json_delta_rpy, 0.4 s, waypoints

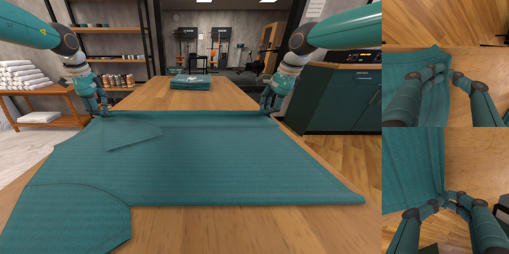R 682 -287 41, 32 1 -95, 95 -2 32, 2, tips 0 -9 144, 12 10 145, -12 9 146. L 678 332 39, 30 1 -95, 95 -1 30, 2, tips 0 10 145, 12 -8 147, -12 -9 146. Base. Head 0 30. Camera 198 0 244, 87 0 -50, 0 -100 0

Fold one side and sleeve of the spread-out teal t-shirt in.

{"right": {"position": {"x": 4.8, "y": 0.4, "z": 1.0}, "rotation": {"roll": 0.0, "pitch": -0.5, "yaw": 0.0}, "grip": 0.35, "thumb": {"thumb_x": 0.0, "thumb_y": -21.6, "thumb_z": 1.6}, "index": {"index_x": 0.0, "index_y": 20.5, "index_z": 1.6}, "middle": {"middle_x": 0.0, "middle_y": 20.5, "middle_z": 0.7}}, "left": {"position": {"x": 4.5, "y": -0.6, "z": -0.1}, "rotation": {"roll": 0.0, "pitch": 0.4, "yaw": 0.1}, "grip": 0.35, "thumb": {"thumb_x": 0.0, "thumb_y": 20.8, "thumb_z": 0.5}, "index": {"index_x": 0.0, "index_y": -21.4, "index_z": 0.0}, "middle": {"middle_x": 0.0, "middle_y": -21.0, "middle_z": 0.7}}, "base": {"forward": -0.4, "left": 0.0, "turn_left": 0.0}, "head": {"pan": 0.1, "tilt": 0.0}}
